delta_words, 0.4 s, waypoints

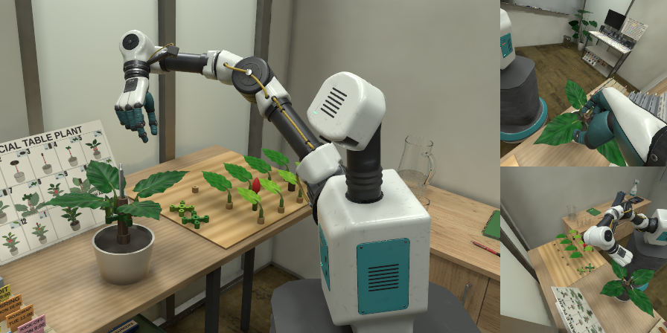R -218 470 1245, 31 95 -8, -26 0 -97, 22, tips 15 21 124, 15 73 126, 7 44 74, -10 40 66, -22 39 59. Base. Camera 823, 2 40 92, 100 -6 0

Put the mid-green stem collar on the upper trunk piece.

R right 7 up 3 away 3 tipaway 0 open 1t500500500i500500500m500500499r500500500l500500500 B499500500
